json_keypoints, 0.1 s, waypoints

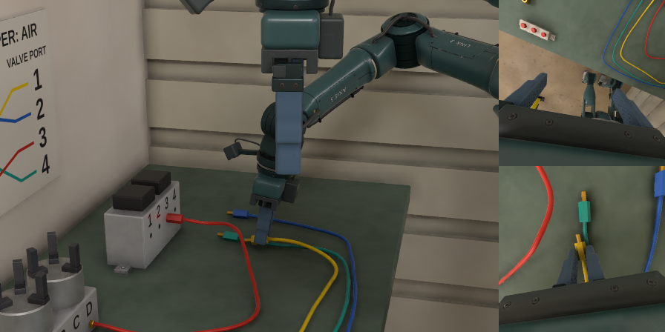R 499 -292 26, 17 -2 -98, -17 -99 -1, 15. L 439 297 382, 0 0 -100, 0 -100 0, 110. Base. Camera 423 1001 596, 7 -94 -32, -100 -7 -1
{"right": {"points": [477.8, -289.2, 143.9, 501.8, -274.4, 26.0, 495.7, -309.3, 25.7]}, "left": {"points": [438.7, 296.9, 501.5, 438.7, 231.9, 381.5, 438.7, 361.9, 381.5]}, "base": [0.0, 0.0, 0.000]}

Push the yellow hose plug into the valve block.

{"right": {"points": [477.8, -289.2, 153.9, 500.5, -281.8, 35.9, 497.0, -301.9, 35.7]}, "base": [-0.1, 0.0, 0.000]}
